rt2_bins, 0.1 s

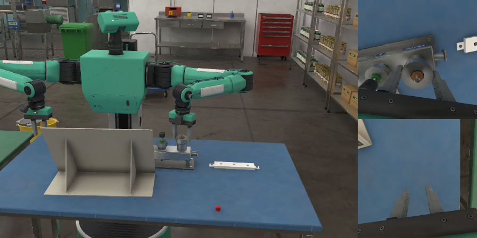R 422 -271 971, 0 1 -100, 0 -100 -1, 33. L 402 368 970, 0 0 -100, 38 93 0, 58. Base. Camera 1964 462 1634, -94 -7 -34, -8 100 2

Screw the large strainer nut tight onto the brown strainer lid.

0 128 128 128 128 128 128 179 128 128 128 128 128 128 98 128 128 128
